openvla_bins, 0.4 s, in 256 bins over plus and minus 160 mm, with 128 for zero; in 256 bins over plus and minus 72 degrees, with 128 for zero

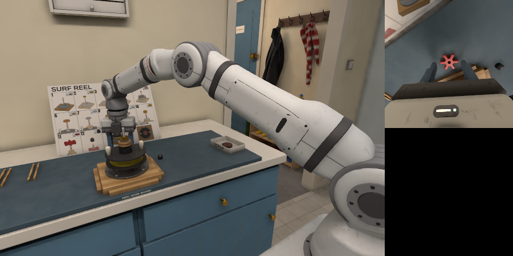R -263 79 830, 1 95 31, 100 -3 6, 61. Camera 381, -1 -95 -31

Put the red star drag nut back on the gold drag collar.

128 138 132 128 128 128 140
